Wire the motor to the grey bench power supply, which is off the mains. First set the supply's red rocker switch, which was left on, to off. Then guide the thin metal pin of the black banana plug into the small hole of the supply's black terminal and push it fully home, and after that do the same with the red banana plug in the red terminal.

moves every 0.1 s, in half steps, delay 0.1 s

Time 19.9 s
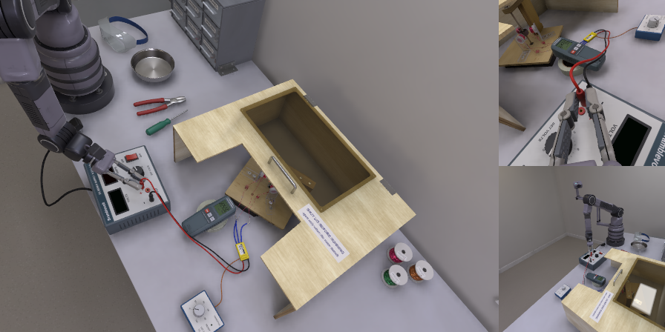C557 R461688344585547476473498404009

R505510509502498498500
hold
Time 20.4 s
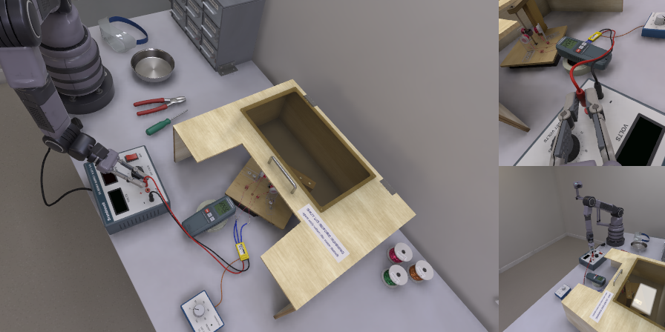C557 R462690346586546477474500403009

R502512500
R502512500498500500500
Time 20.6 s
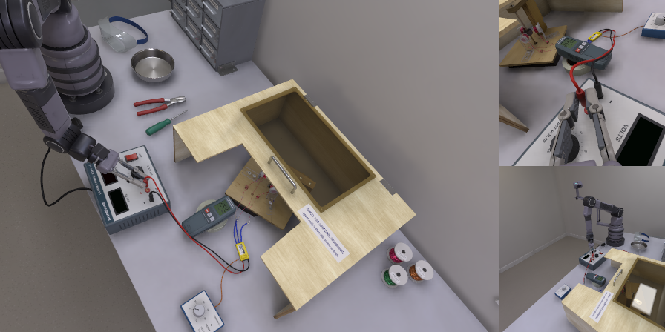C557 R462691346586546477474499403009

R500510500
R500508498
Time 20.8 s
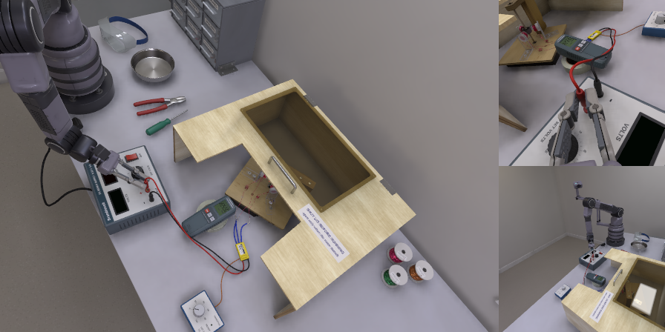C557 R462692346586546476474499403009

R500508498
R500510500
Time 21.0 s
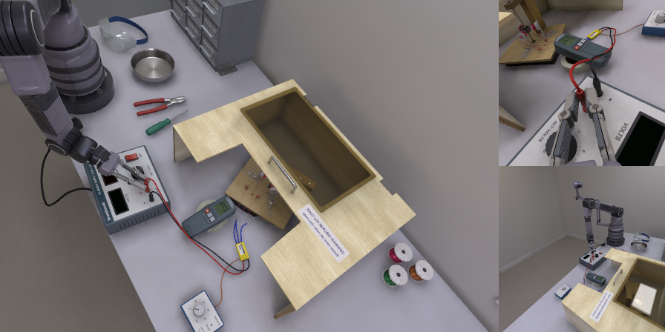C557 R462693345586546476474499403009

R500514500
R500516500
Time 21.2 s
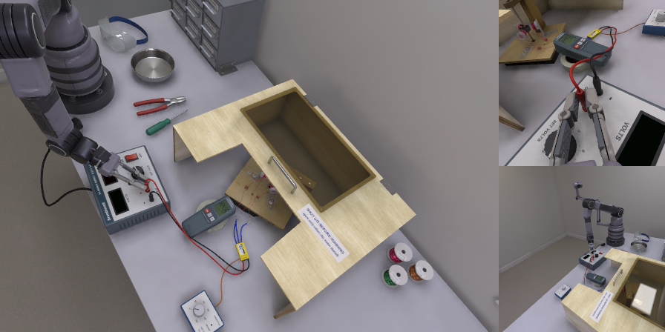C557 R463694346586546476474499403009

R500516500
R500516500
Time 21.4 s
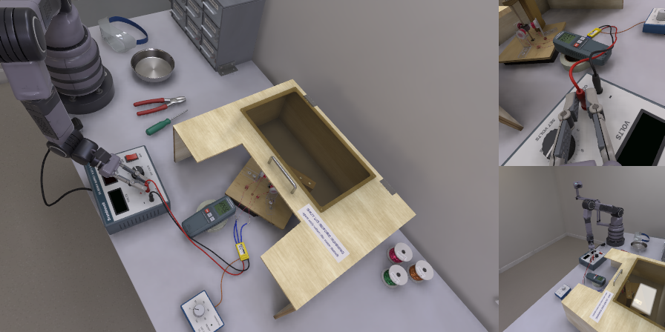C557 R462695346586545476474499403009

R500516500
R500512500
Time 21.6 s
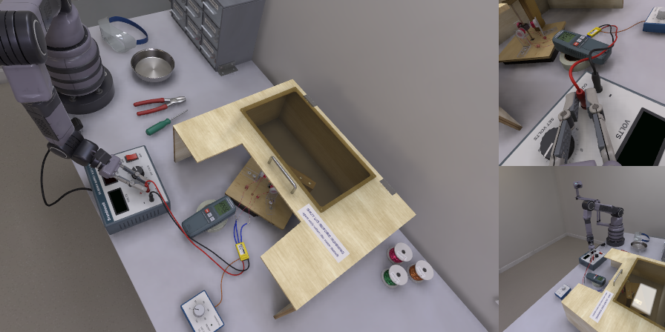C557 R462696346586545476474499403009

hold
R500506500
R500500500
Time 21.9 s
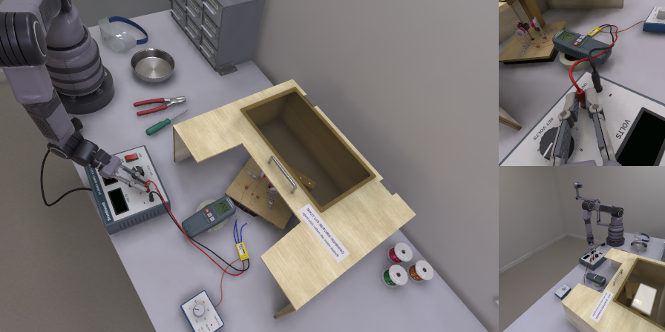C557 R462696346586545476474499403009

R500498500
hold
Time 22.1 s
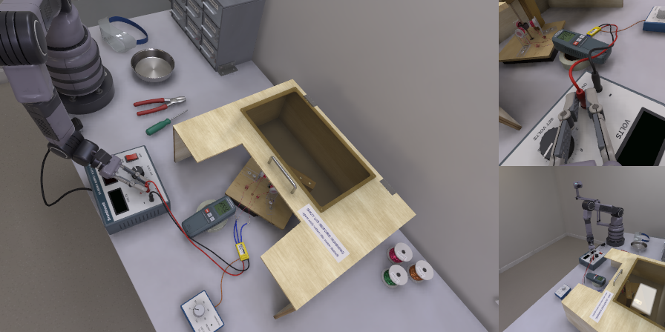C557 R463696346586546476474499403009

R498496500
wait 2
R498498500
R498500500500500500511
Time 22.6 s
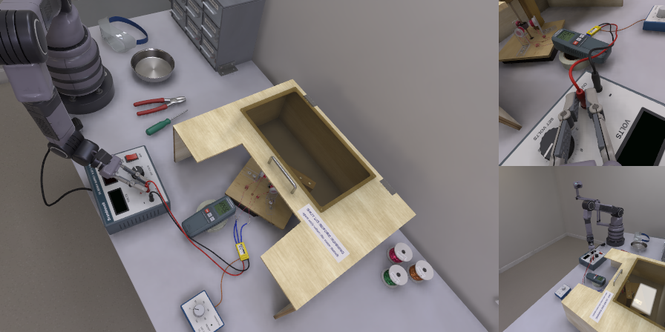C557 R463696346586546476474499403009

hold
hold
